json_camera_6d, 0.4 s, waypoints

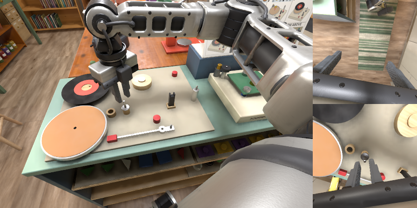R -102 -26 430, 0 67 74, 66 -56 50, 21. L -430 159 99, 0 67 74, 3 74 -67, 110. Base. Head -32 48. Camera 391, 0 -67 -74
{"right": {"position": [-0.102, -0.026, 0.430], "rotation": [-0.747, -0.490, 0.449, 0.664, -0.555, 0.500], "gripper": 0.021}, "left": {"position": [-0.430, 0.159, 0.099], "rotation": [0.999, -0.024, 0.024, 0.034, 0.742, -0.669], "gripper": 0.110}, "base": [0.000, 0.000, 0.000], "head": [-0.558, 0.836]}

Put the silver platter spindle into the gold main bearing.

{"right": {"position": [-0.102, 0.001, 0.459], "rotation": [-0.748, -0.490, 0.448, 0.664, -0.555, 0.501], "gripper": 0.021}, "left": {"position": [-0.430, 0.159, 0.099], "rotation": [0.999, -0.024, 0.024, 0.034, 0.742, -0.669], "gripper": 0.110}, "base": [0.000, 0.000, 0.000], "head": [-0.555, 0.836]}
